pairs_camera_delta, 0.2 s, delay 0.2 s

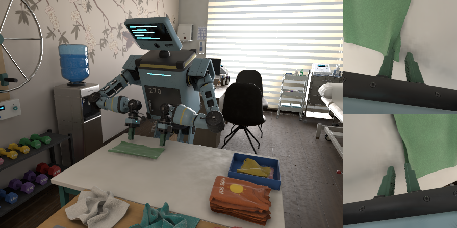R -255 150 1554, -12 99 -3, -33 -6 -94, 20. L -53 180 1476, -13 99 -3, 33 7 94, 22. Base. Camera 1420, 2 -96 -28

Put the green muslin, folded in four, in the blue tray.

R: position x=+1 y=-39 z=-11 rotation rx=+8.1 ry=+1.7 rz=-3.4 | L: position x=+1 y=-38 z=-14 rotation rx=+8.8 ry=+1.4 rz=-2.6
